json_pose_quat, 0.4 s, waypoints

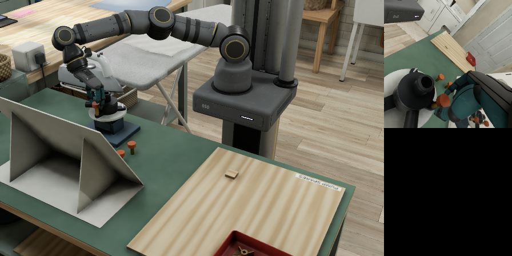R 465 -279 134, 0 0 -100, 19 98 0, 17, tips 13 19 104, 13 60 106, 5 36 62. Base. Camera 1377 570 811, -74 -41 -53, -49 87 1
{"arm": {"position": [0.465, -0.279, 0.134], "rotation": [0.001, 0.096, 0.995, -0.001], "gripper": 0.017, "thumb": [0.013, 0.019, 0.104], "index": [0.013, 0.060, 0.106], "middle": [0.005, 0.036, 0.062]}, "base": [0.000, 0.000, 0.000]}

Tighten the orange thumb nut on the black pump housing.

{"arm": {"rotation": [0.000, 0.099, 0.995, 0.000], "gripper": 0.000, "thumb": [0.013, 0.024, 0.104], "index": [0.013, 0.051, 0.105]}}
